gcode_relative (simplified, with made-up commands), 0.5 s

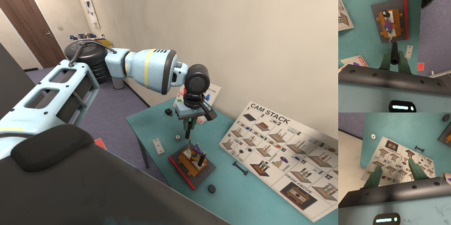R 445 -345 320, 0 0 -100, -18 98 0, 70. L 413 113 249, 1 0 -100, -67 75 0, 18. Base. Camera 94 39 597, 68 35 -65, 46 -89 0

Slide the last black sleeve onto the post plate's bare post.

T2 G91 G1 X8.7 Y-12.2 Z-4.7 A-0.2 B0.4 C0.0 S12.5
